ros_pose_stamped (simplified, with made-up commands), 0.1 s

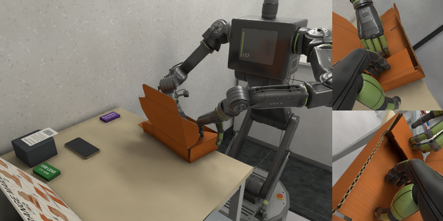R 503 -124 818, 33 -3 -94, 17 99 3, 60, tips 15 9 124, 21 84 125, 4 84 126, -12 84 122, -27 86 109. L 506 43 879, 1 0 -100, 2 100 0, 62, tips 15 -10 124, 21 -84 125, 4 -89 125, -12 -85 122, -27 -83 110. Base. Camera 1205 486 1402, -65 -61 -44, -68 73 -2
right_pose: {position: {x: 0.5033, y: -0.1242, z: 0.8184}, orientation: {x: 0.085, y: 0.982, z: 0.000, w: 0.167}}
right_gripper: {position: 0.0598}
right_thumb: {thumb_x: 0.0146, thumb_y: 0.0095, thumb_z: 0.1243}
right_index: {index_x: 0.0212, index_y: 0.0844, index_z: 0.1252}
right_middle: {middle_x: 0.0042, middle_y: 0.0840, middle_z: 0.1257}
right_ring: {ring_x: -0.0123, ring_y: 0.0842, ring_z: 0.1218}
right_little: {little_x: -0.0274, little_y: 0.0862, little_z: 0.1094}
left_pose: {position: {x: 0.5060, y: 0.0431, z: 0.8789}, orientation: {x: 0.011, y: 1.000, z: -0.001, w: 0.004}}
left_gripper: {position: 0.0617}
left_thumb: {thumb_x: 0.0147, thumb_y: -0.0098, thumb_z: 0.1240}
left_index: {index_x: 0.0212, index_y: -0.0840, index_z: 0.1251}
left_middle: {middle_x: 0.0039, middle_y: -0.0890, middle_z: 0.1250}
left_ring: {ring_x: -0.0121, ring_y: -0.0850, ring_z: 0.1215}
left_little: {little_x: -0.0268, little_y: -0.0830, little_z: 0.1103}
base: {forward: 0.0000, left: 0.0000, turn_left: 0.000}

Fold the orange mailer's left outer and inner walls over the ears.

right_pose: {position: {x: 0.5018, y: -0.1248, z: 0.8073}, orientation: {x: 0.086, y: 0.983, z: 0.002, w: 0.161}}
right_gripper: {position: 0.0448}
right_thumb: {thumb_x: 0.0208, thumb_y: 0.0132, thumb_z: 0.1248}
right_index: {index_x: 0.0213, index_y: 0.0850, index_z: 0.1255}
right_middle: {middle_x: 0.0042, middle_y: 0.0842, middle_z: 0.1257}
right_ring: {ring_x: -0.0123, ring_y: 0.0843, ring_z: 0.1218}
right_little: {little_x: -0.0273, little_y: 0.0862, little_z: 0.1094}
left_pose: {position: {x: 0.5080, y: 0.0408, z: 0.8659}, orientation: {x: 0.038, y: 0.999, z: -0.009, w: 0.001}}
left_gripper: {position: 0.0520}
left_thumb: {thumb_x: 0.0148, thumb_y: -0.0139, thumb_z: 0.1240}
left_index: {index_x: 0.0212, index_y: -0.0797, index_z: 0.1251}
left_middle: {middle_x: 0.0038, middle_y: -0.0805, middle_z: 0.1250}
left_ring: {ring_x: -0.0121, ring_y: -0.0809, ring_z: 0.1215}
left_little: {little_x: -0.0273, little_y: -0.0806, little_z: 0.1091}
base: {forward: 0.0001, left: -0.0001, turn_left: 0.000}
